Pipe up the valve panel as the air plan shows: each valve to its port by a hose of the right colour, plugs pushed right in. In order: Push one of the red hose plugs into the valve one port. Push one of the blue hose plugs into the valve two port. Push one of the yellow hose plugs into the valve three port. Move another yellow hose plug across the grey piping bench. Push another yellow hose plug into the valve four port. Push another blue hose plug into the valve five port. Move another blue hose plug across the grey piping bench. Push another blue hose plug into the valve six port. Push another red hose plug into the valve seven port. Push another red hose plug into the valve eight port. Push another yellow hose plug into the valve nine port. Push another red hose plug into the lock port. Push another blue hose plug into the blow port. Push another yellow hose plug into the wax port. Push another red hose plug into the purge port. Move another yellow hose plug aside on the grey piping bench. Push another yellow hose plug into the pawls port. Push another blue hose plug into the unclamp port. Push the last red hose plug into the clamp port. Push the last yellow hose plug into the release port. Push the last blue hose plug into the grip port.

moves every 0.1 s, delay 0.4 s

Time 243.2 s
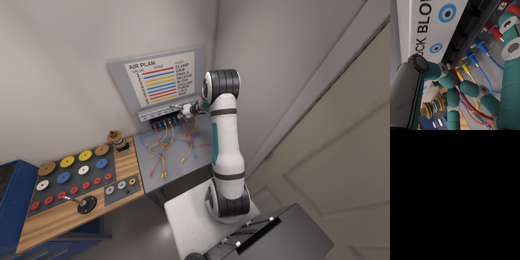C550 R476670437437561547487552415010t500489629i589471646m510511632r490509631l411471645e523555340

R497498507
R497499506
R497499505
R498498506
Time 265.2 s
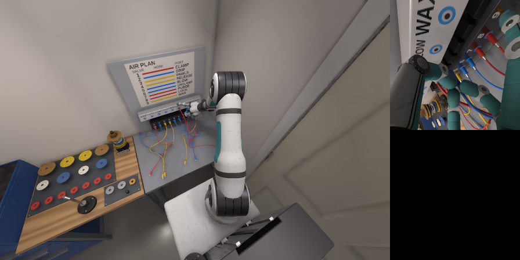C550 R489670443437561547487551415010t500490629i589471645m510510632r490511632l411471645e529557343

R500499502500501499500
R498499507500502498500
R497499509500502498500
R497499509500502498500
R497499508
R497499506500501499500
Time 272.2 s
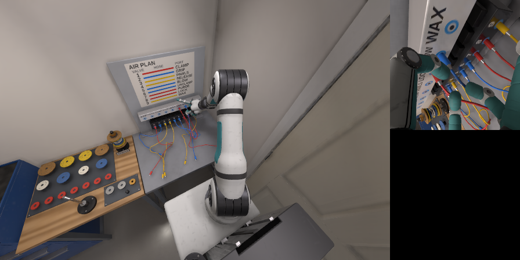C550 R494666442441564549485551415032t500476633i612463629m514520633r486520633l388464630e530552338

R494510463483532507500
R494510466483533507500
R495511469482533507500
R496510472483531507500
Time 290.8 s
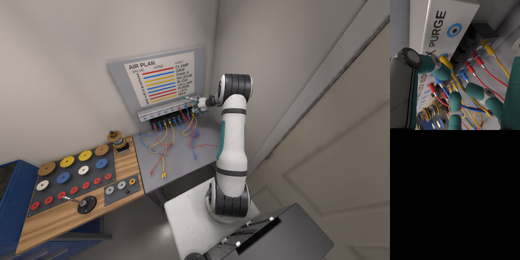C550 R504666450437561548487552416033t500476633i613463629m514520633r486520632l387464629e536560345

R526506466491525499500
R525511467489529497500
R524514469488530496500
R523515470488530495500
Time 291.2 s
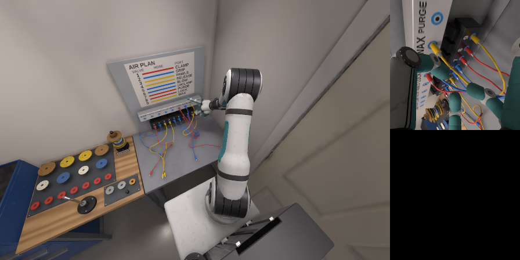C550 R513665438446564554471546416033t500476633i613463629m514520633r486520632l387464629e537550335

R522516471487530495500
R521518472486530495500
R521519473486531494500
R521520474487531493500
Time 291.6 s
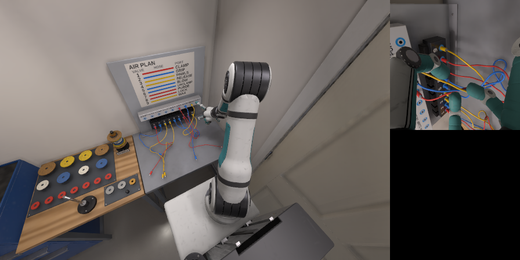C550 R525671425475576560437535430033t500476633i613463629m514520633r486520632l387464629e534543326

R520521475488530492500
R521522476488530492500
R521524476487530492500
R521526476487529493500
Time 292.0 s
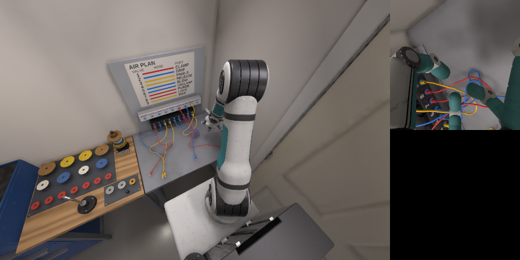C550 R534679413503587549415528455033t500476633i613463629m514520633r486520632l387464629e531541324

R521527477487528494500
R519527479487524495500
R516526481489518497500
R511521488493511498500
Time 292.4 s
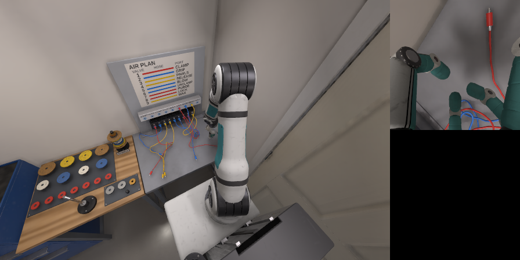C550 R545691400532593520406534495033t500476633i613463629m514520633r486520632l387464629e527547332

R506515494496505499500
R502508498
R500502499
hold
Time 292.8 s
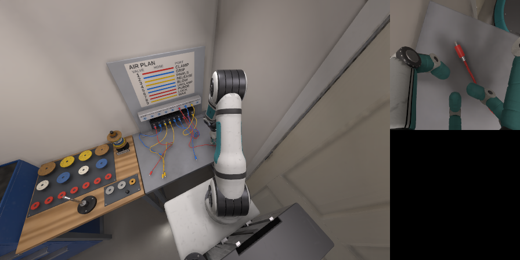C550 R552702391539592495409539516033t500476633i613463629m514520633r486520632l387464629e528557343

hold
R504503498500501500500
R508508496500502500500
R512513494501504500500
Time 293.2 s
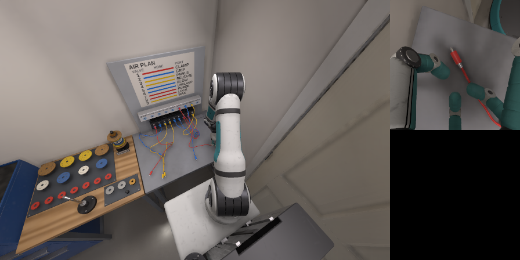C550 R552705391539592493410540516033t500476633i613463629m514520633r486520632l387464629e528559344

R514515493501504500500
R513514493500503500500
R509512496501503500500
R504510497
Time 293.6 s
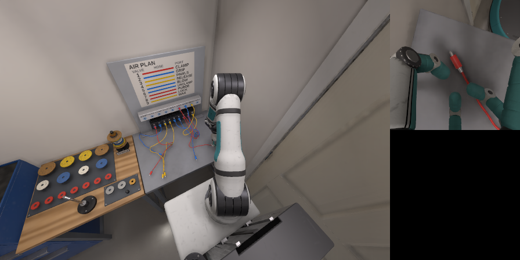C550 R555707390539592492410540518033t500476633i613463629m514520633r486520632l387464629e529560345

R501508498
R500506499
R500504499
hold
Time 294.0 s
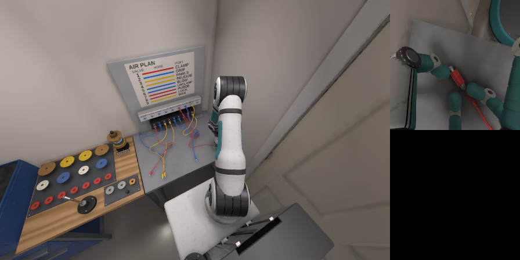C550 R559714387538592491411539524033t500476633i613463629m514520633r486520632l387464629e533565349

hold
Rt500502500m499499500r501499500
Rt500506500m497496500r503496500
Rt500509500m495494500r505493500
R501500499t500510500m494492500r506492500
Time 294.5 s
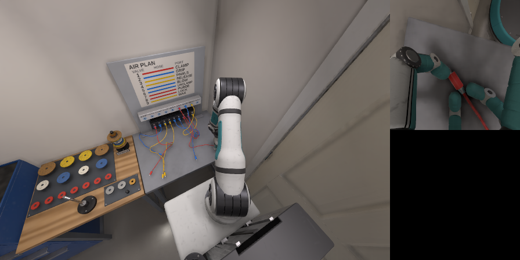C550 R559716388538592491411539524032t500476633i613463629m514519632r486520632l387464629e533566350

Rt500501499m499499500r501499499
Rt500501498i498501502m499499498r502499498l504501503
Ri494502505l506502505
Rt500503499i493502506m498498499r502498499l506502505
Ri494502505r502498499l506502505
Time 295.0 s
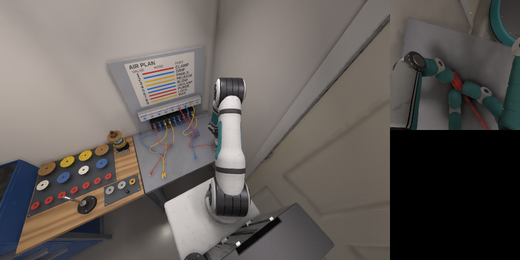C550 R559716387538592491411539523018t500485633i613463629m511514633r489514633l387464629e533566350

R500500499i494502505l506502505
Ri494502505m497498499l506502504
Rl506502504
Ri499501501r503499499l506502504
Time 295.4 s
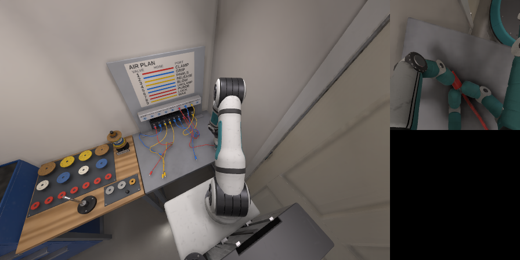C550 R559716387538592491411540524015t500486631i607465634m511513632r490513632l393466634e533566350

R500496499l506502504
R500493499i501500499
R500490499
R501488499
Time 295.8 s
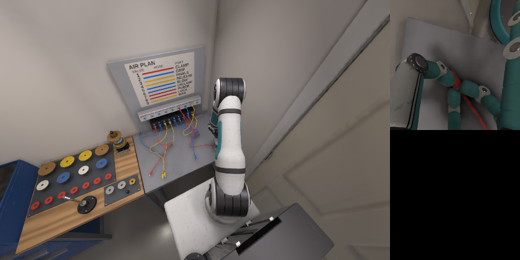C550 R559717387538592491411540523013t500487631i601467639m510512632r489512632l401468640e533567350

R501485499499500500500
R500483500
R500482500
R500482499
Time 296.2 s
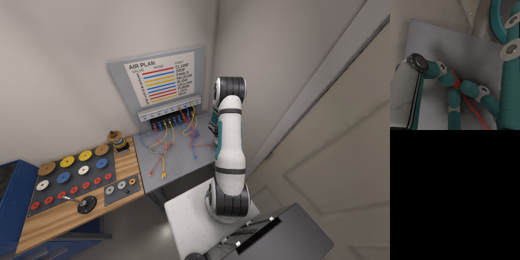C550 R559713387538592491411539524013t500487631i599468640m510511632r490512632l405470643e533564348

R500489498
hold
hold
hold
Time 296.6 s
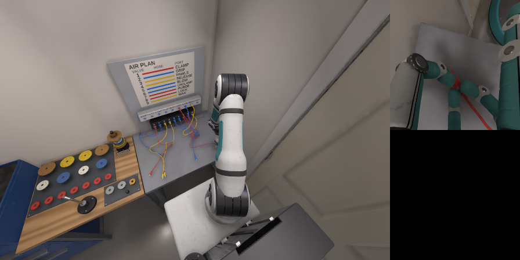C550 R559707388538592490411540523013t500487631i598468641m510511632r490512632l406470643e532560345

hold
R498495503502498500500t500502499i503499498m497498498r503498498l501500500
R494491507503495500500m497498497r504497497l502500501
R490486512505490501500t500503498i502499499m496497497l502501501
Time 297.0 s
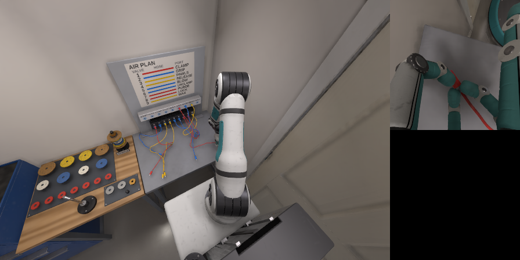C550 R559705387538592490411540523013t500487631i598468641m510511632r490512632l406470643e532558344

R487481518508485502500t500502499r504497497l503501501
R484478521510480503500
R483478522511476503500i499500500l503501501
R483478521511475504500
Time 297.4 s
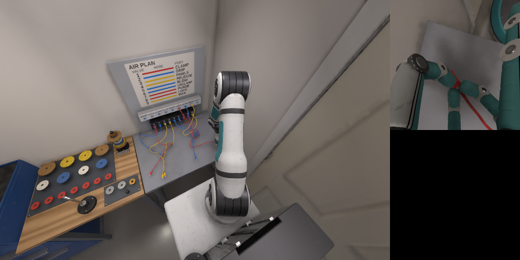C550 R557702390539592495410539519011t500489630i600468640m510511632r490511632l407470643e531555341

R483479521510474505500i498501501
R484480522509474505500i495502503
R484481522509474506500i495502503
R485483522509473505500i495501502
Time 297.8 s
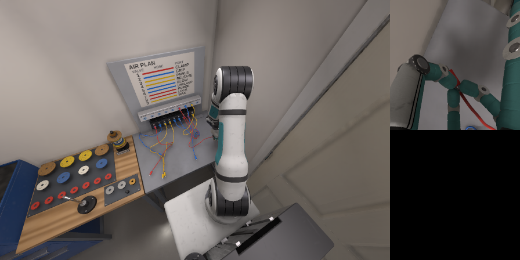C550 R550693401532592521406534495010t500490629i599468640m510510632r490511632l410471645e529548333

R486484521509474504500i497501502
R485485522510474504500i497501501
R485485523512473503500i497501501m496499498
R484486524512473503500
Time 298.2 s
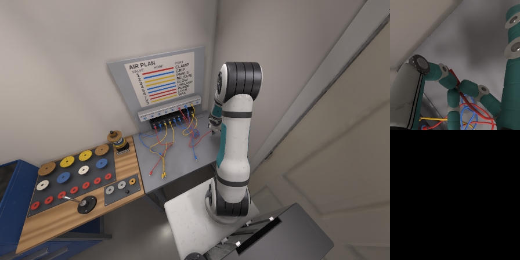C550 R542684412512589543413530462010t500490629i594470643m510510632r490510632l411471645e532544327

R484487526511474503500i499500501
R483488526511473503500
R482489527510473503500
R482490529510474502500
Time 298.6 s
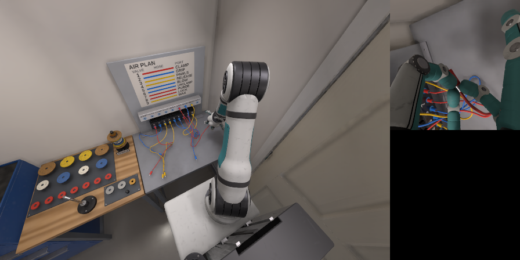C550 R534678423488581557433536435009t500490629i590471645m510510632r490510632l411471645e535545328

R481491530510475501500i500500499
R481493529509478500500
R482495527508481500500
R485496523506486500500i500501500
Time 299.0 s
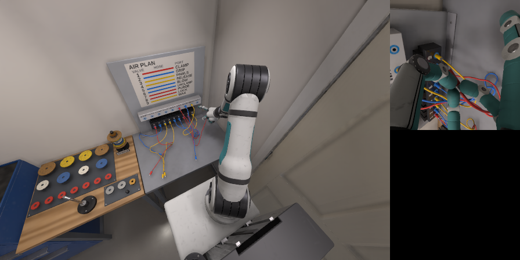C550 R526673435461571558463546419009t500491629i590471645m510510632r490510632l411471645e539551336

R489497520504491500500i500500501
R493497514503496500500
R495498508
R497498504i499500500
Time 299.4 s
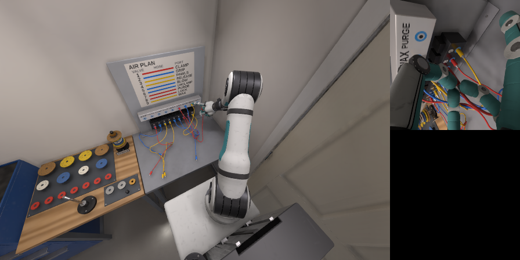C550 R518670446445565552488555417009t500490629i589471645m510510632r490510632l411471645e540558342

Ri500500499
hold
hold
R499498503501498499500
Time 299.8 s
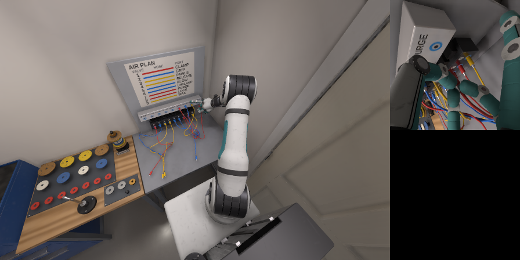C550 R514670453441564549495558419009t500490629i590471645m510510632r490510632l411471645e539563346

R497498507502497498500i499500501
R496498508503497498500
R497498507
R497498507501499499500
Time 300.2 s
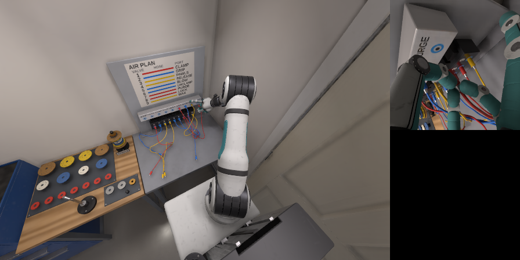C550 R514670454441563550495559419009t500490629i590471645m510510632r490510632l411471645e539563347

R497498506
R497499505
R498499505
R499498504
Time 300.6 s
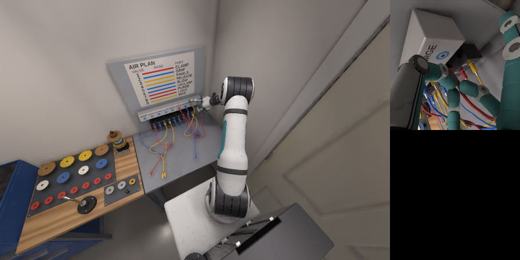C550 R513669458440564549500561421009t500490629i589471645m510510632r490510632l411471645e538566349

R501496502
R502495503t500500501m496498498
R502496503r504497497
R501497502
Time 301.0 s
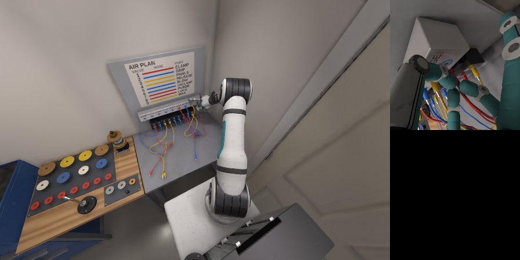C550 R511669461441564549500561421009t500491628i589471645m510510632r490511632l411471645e538567350

Rt500501500r504495497
Rm495497497
hold
hold
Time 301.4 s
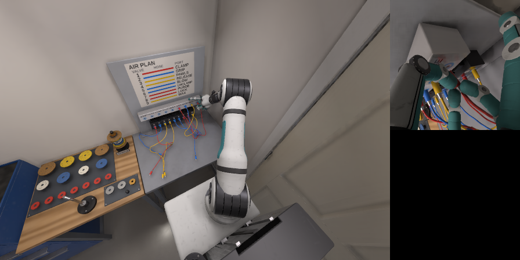C550 R512668462440564549501561421010t500491629i589471646m510510632r490512632l411471645e538567350

R501498498
R502498495
R503498492
R504499491t500501500r505496496
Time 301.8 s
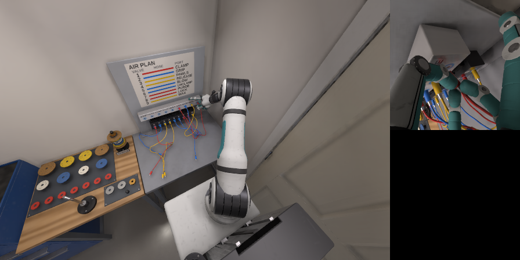C550 R512668462440564549501561421010t500492629i589471646m510510632r490513633l411471645e538567350

hold
hold
hold
R500501498500502499500
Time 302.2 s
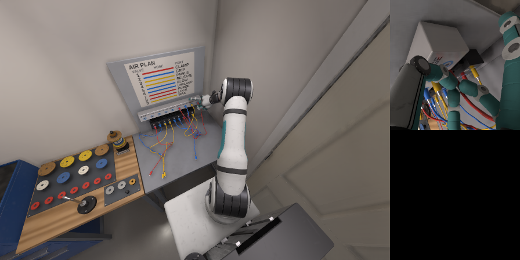C550 R513668460441564549500561421009t500492629i589471646m510509632r490511633l411471645e539566349

R500502497500504497500
R499501500
R497500503
R497500505
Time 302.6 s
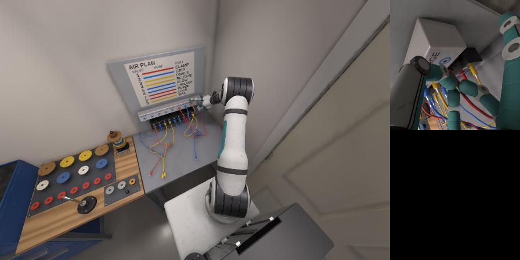C550 R514668459441564549500561421008t500492629i589471646m510509632r490511633l411471645e539565348

R497499505
R498497503
R499496501
R499495502
